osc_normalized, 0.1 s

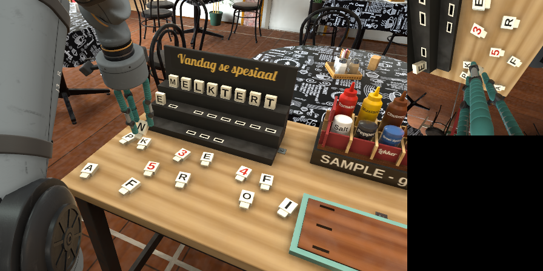R 646 163 105, 19 1 -98, -50 -86 -11, 35. Base. Camera 153 -252 511, 74 35 -58, 43 -90 1

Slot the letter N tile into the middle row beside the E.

[0.136, -0.003, 0.048, -0.001, -0.169, 0.000, 0.58, 0.000, 0.000, 0.000]
